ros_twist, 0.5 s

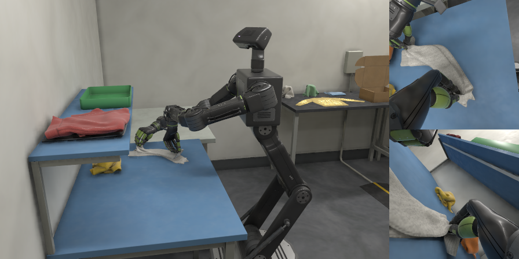R 644 -242 860, 54 37 -76, 35 72 60, 0, tips 13 39 125, 17 50 125, 4 50 125, -13 47 122, -28 49 110. L 421 -84 880, -35 45 -82, -50 65 57, 0, tips 14 -43 124, 23 -54 127, 4 -48 124, -13 -47 121, -28 -49 110. Base. Camera 446 1651 1574, -6 -95 -31, -100 7 -1

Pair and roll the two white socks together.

right_twist: {linear: {x: 0.000, y: 0.027, z: -0.011}, angular: {x: 0.14, y: 0.16, z: 0.21}}
right_gripper: {position: 0.000}
right_thumb: {thumb_x: 0.008, thumb_y: 0.043, thumb_z: -0.037}
right_index: {index_x: -0.004, index_y: -0.025, index_z: -0.017}
right_middle: {middle_x: 0.000, middle_y: -0.012, middle_z: -0.009}
right_ring: {ring_x: 0.000, ring_y: 0.000, ring_z: 0.000}
right_little: {little_x: 0.000, little_y: 0.000, little_z: 0.000}
left_twist: {linear: {x: 0.000, y: 0.000, z: 0.000}, angular: {x: 0.00, y: 0.00, z: 0.00}}
left_gripper: {position: 0.000}
left_thumb: {thumb_x: 0.000, thumb_y: 0.000, thumb_z: 0.000}
left_index: {index_x: 0.000, index_y: 0.000, index_z: 0.000}
left_middle: {middle_x: 0.000, middle_y: 0.000, middle_z: 0.000}
left_ring: {ring_x: 0.000, ring_y: 0.000, ring_z: 0.000}
left_little: {little_x: 0.000, little_y: 0.000, little_z: 0.000}
cmd_vel: {linear: {x: 0.000, y: 0.000}, angular: {z: 0.000}}
